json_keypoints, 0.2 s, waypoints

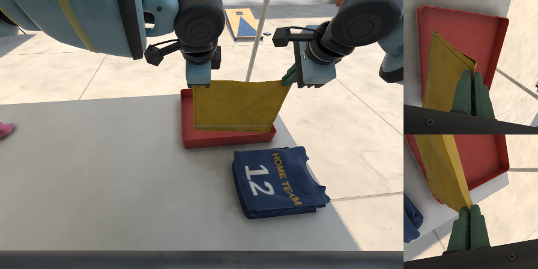R 573 -227 296, 53 1 -85, 85 2 53, 3. L 573 7 296, 53 0 -85, 85 1 53, 3. Base. Head 0 50. Camera 190 0 529, 64 0 -77, 0 -100 0
{"right": {"points": [509.2, -228.2, 397.7, 563.3, -227.6, 290.0, 582.6, -227.2, 302.1]}, "left": {"points": [508.8, 6.8, 398.1, 582.2, 7.0, 302.5, 563.0, 6.8, 290.5]}, "base": [0.0, 0.0, 0.000], "head": [0.000, 0.873]}

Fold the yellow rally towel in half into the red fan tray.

{"right": {"points": [513.2, -227.1, 397.4, 566.9, -226.6, 289.3, 587.9, -226.2, 302.7]}, "left": {"points": [511.8, 7.8, 397.8, 586.1, 8.0, 302.8, 566.1, 7.9, 290.1]}, "base": [-0.1, 0.1, 0.000]}
